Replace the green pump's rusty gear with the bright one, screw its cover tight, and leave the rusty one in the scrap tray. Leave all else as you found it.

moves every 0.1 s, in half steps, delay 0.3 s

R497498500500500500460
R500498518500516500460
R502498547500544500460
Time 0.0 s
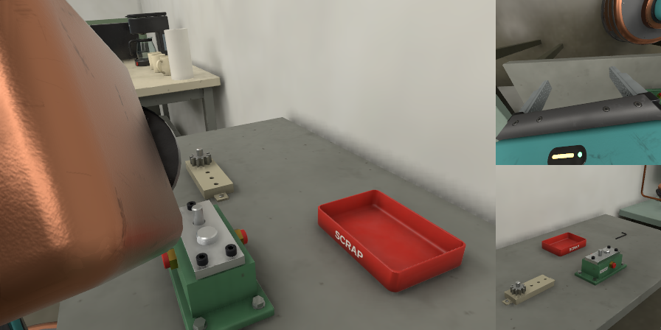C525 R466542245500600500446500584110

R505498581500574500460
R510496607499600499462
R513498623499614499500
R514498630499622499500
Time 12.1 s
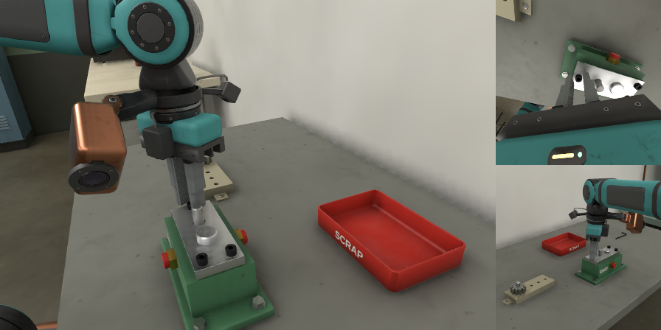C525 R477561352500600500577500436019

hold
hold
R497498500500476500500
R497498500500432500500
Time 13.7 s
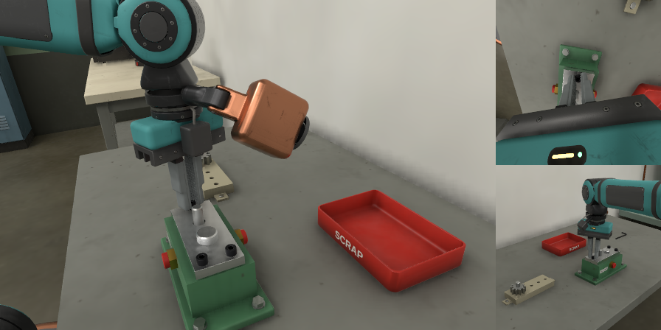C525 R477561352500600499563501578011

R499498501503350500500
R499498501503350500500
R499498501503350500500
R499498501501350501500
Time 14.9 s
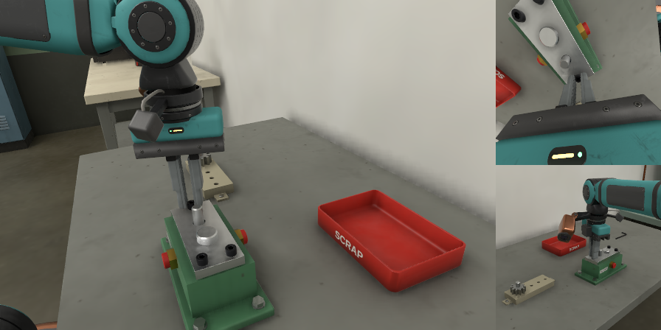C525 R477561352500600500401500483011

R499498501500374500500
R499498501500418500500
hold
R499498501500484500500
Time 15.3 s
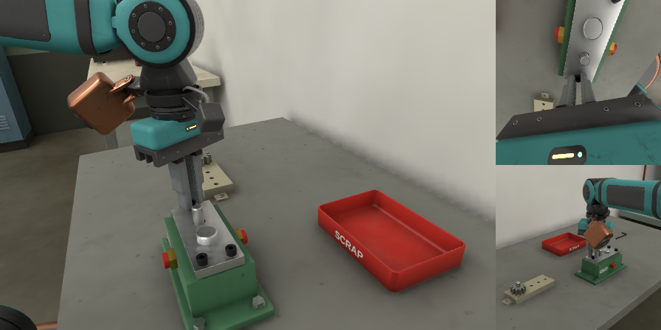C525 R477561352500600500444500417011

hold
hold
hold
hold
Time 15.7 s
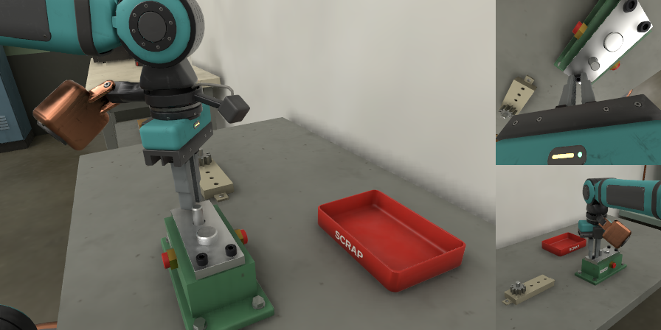C525 R477561352500600500476500403011

R499498501500502500510
R499498501500502500508
hold
hold
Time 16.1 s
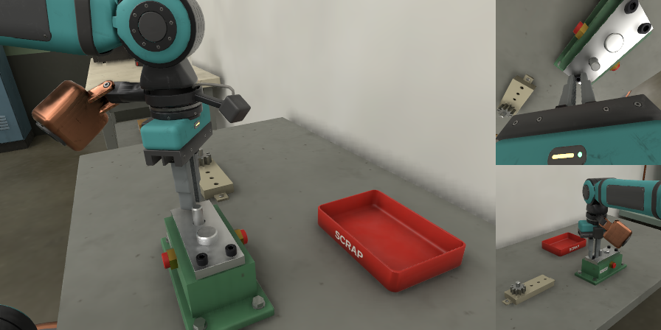C525 R477561352500600500478500403011

R497498500500524500500
R497498500500566500500
R497498500500608500500
R497498500501634499500
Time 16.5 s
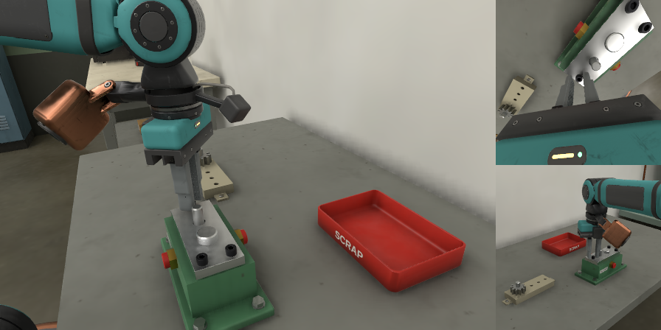C525 R477561352500600500477500403019

R497498500501644499500
R499498499501648499500
R499498499500650500500
R499498499500650500500
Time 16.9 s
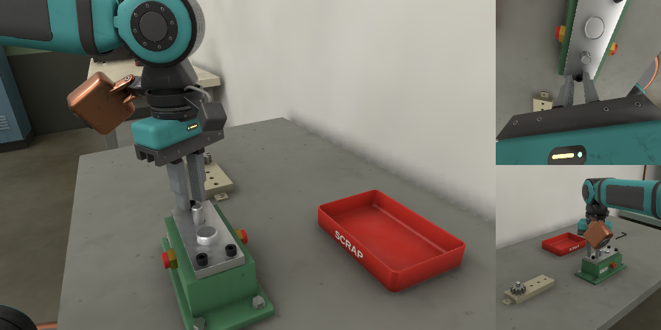C525 R477561352500600500430500429019

R497498500500650500500
R497498500501650499500
R497498500500650497500
R497498500500650497500
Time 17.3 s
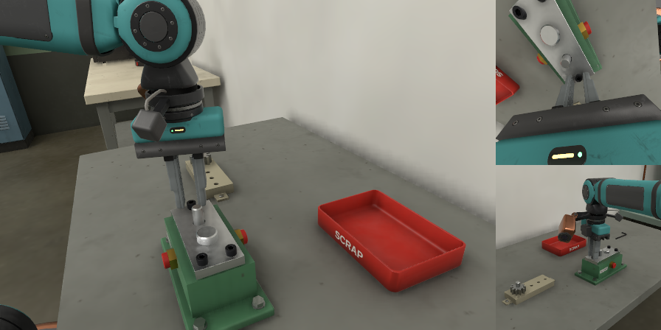C525 R477561352499600500400499501019

R497498500499648499500
R497498500500648500500
R499498499500650500500
R499498499500650500500
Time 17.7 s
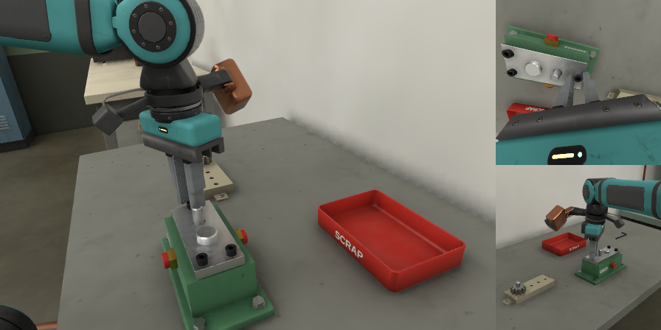C525 R477561352500600500432500573019

R499498499499650499500
R497498500499650499500
R499498501499650499500
R499496501499650499500
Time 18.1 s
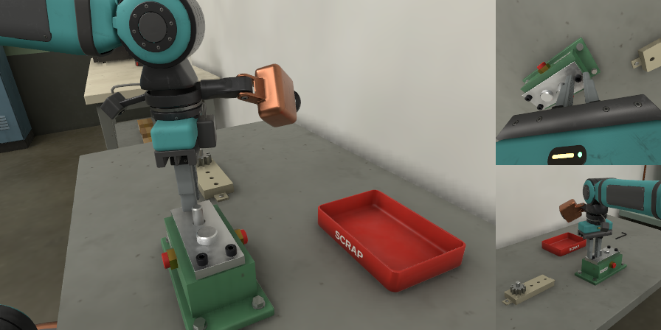C525 R477561352500600500505500600019

R499496501500648500500
R497498500500648500500
R497498500500650500500
R499498499499650501500
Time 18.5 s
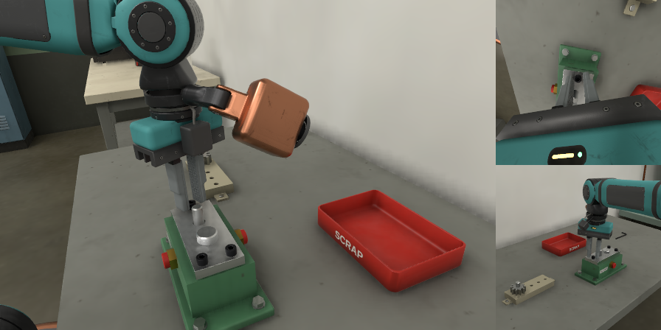C525 R477561352500600500576500565019

R499498499499650501500
R499498499499650501500
R497498500500626500500
R497498500500582500500
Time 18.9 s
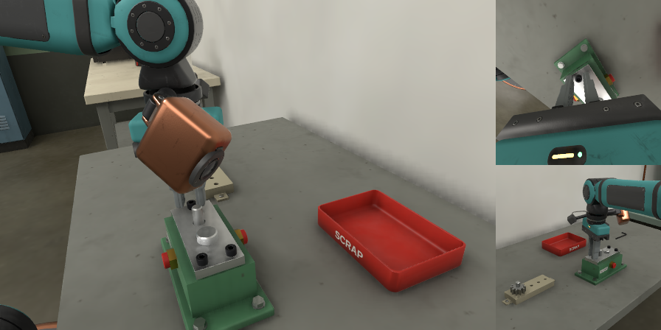C525 R477561352500600500600500491019

hold
hold
R500498500501504501481
hold
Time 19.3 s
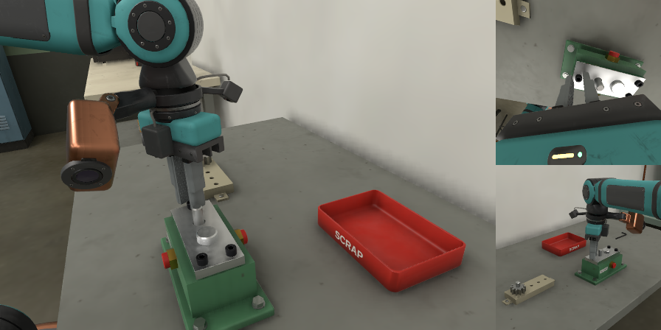C525 R477561352500600500575500434019

R497498500
R497498500500500500500
R497498500500476500500
R497498500500434500500
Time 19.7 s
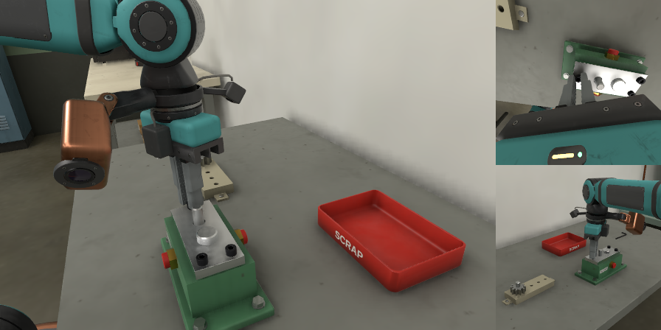C525 R477561352500600500573500432011

R497498500500392500500
R497498500500368500500
R497498500500356500500
R497498500501352499500
R497498500501352499500
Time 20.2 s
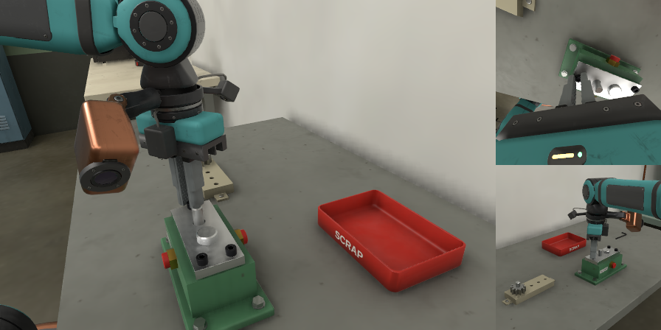C525 R477561352500600500588500453011

R499498501501352499500
R499498501501350499500
R499498501501350499500
R499498501501350499500
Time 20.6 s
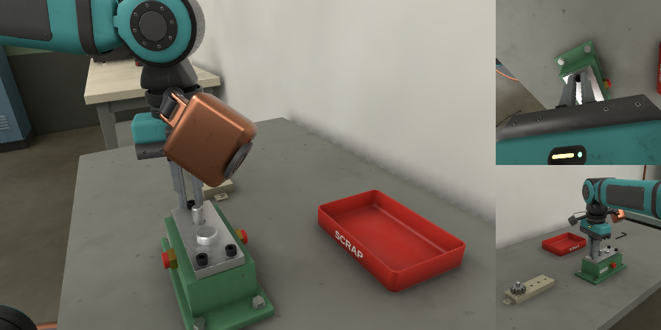C525 R477561352499600500596501529011

R499498501501350499500
R499498501501350499500
R499498501503350500500
R499498501501350501500
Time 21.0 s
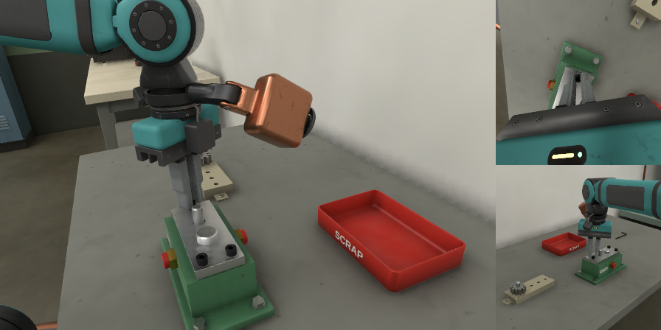C525 R477561352500600499546501589011

R499498501501350501500
R499498501501352501500
R499498501503352500500
R499498501503352500500
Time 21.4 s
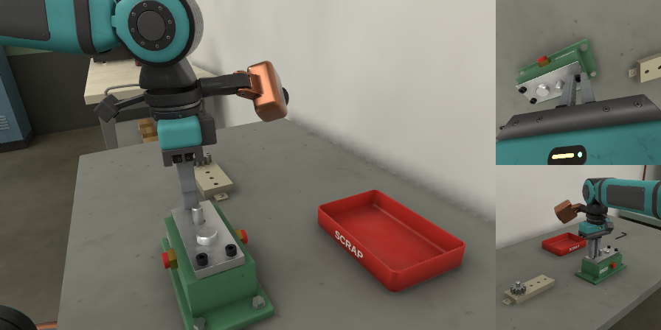C525 R477561352500600499467501595011

R499498501503350500500
R499498501501350501500
R499498501500350500500
R499498501500350500500
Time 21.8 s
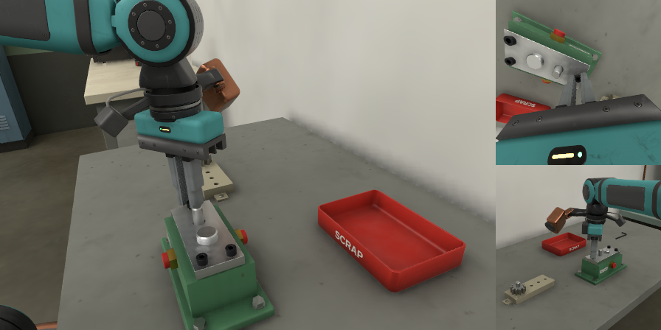C525 R477561352500600500409500542011

R499498501500350500500
R499498501500350500500
R499498501500350500500
R499498501500374500500
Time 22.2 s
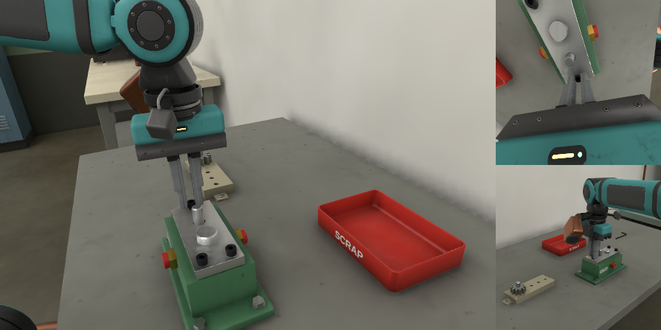C525 R477561352500600500407500464011

R499498501500418500500
hold
hold
hold
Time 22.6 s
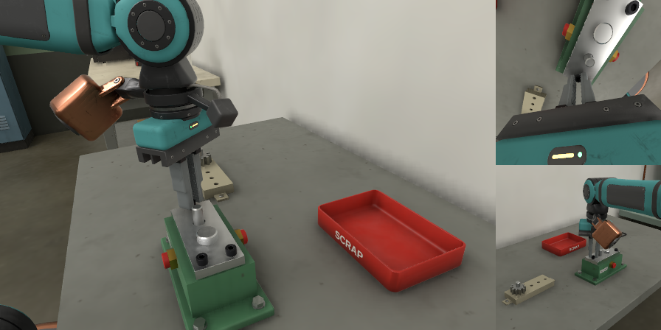C525 R477561352500600500460500408011

R499498501500498500500
hold
hold
hold
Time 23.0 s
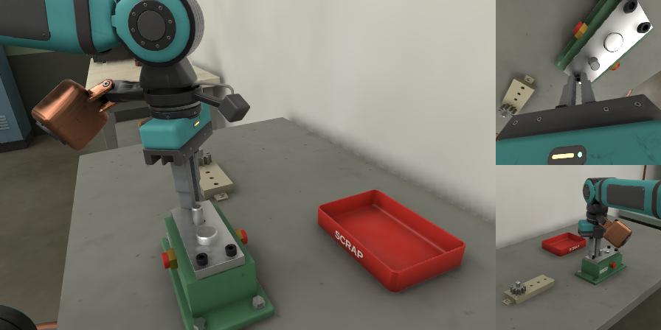C525 R477561352500600500477500403011

R499498501500502500510
R499498501500502500508
hold
R497498500
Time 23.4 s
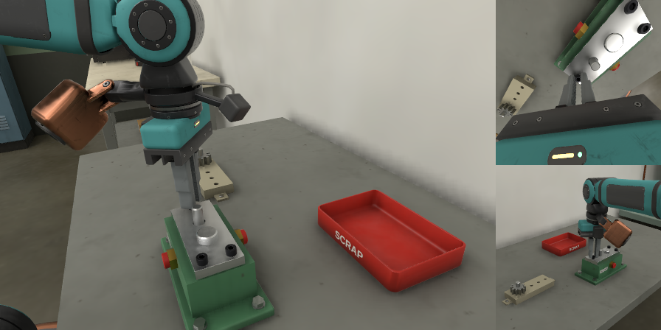C525 R477561352500600500478500403011

R497498500500524500500
R497498500500568500500
R497498500500608500500
R497498500500634500500
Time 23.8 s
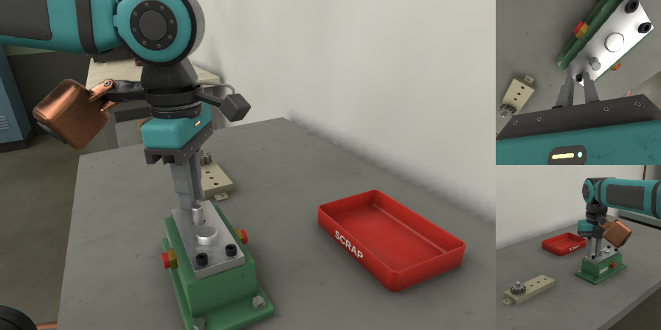C525 R477561352500600500477500403019

R499498499500644500500
R499498499501648499500
R499498499501650499500
R497498500501650499500
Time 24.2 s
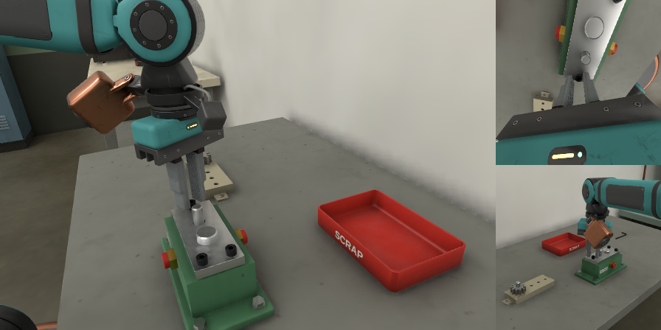C525 R477561352500600500430499429019

R497498500500650500500
R497498500500648500500
R497498500499648499500
R497498500499650499500
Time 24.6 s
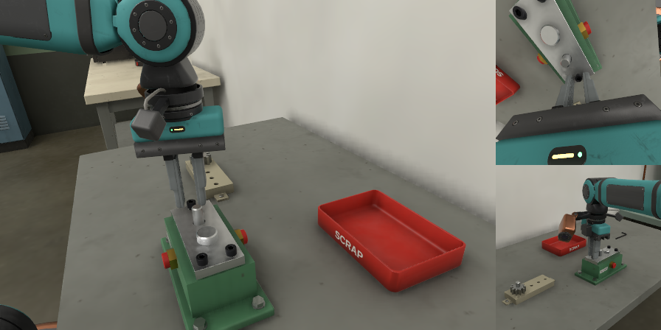C525 R477561352500600500400500501019

R497498500499650499500
R499498499500650497500
R499498499500650497500
R497498500499650499500
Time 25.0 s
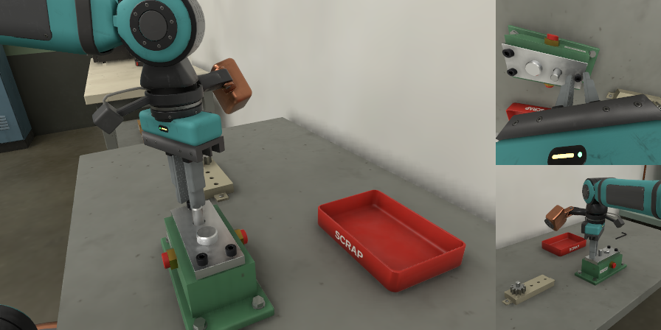C525 R477561352499600500431500573019

R497498500500650500500
R499498501500650500500
R500498500500650500500
R497498500499648499500
